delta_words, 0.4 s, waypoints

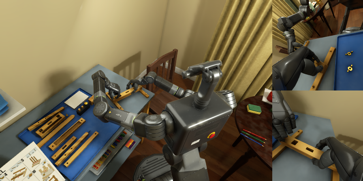R 34 1098 1057, -32 91 -27, -67 -1 74, 30, tips 16 24 124, 24 70 125, 7 69 126, -10 43 56, -22 42 51. L -82 1072 958, 1 100 1, -100 1 -7, 6, tips 19 -32 125, 16 -61 125, 6 -43 74, -10 -40 66, -21 -39 60. Base. Camera 1137, 5 72 70, 100 -7 0

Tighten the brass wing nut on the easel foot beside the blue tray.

R right 1 down 7 near 4 ccw 1 close 15t494527491i498484496m499487496r500500500l501499501 L away 2 cw 34 tipleft 1 close 1t490500499i500500500m500500500r500500500l500500499 B500500500
